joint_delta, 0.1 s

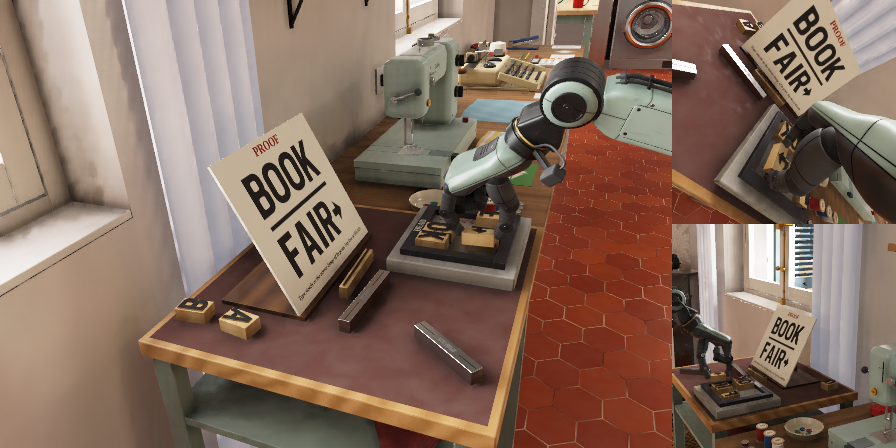R joints 11 5 100 -15 -70 -4, 586 -151 76, -10 -27 -96, 97 -22 -4, 28, tips 20 23 148, 20 87 150, 8 54 76, -13 51 68. Torso joints 740. Base. Camera 632 657 484, 20 -88 -44, -98 -19 -6

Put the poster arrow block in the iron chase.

R500500486497511508485t501513498i502487498m500500500r500500500 B500500500
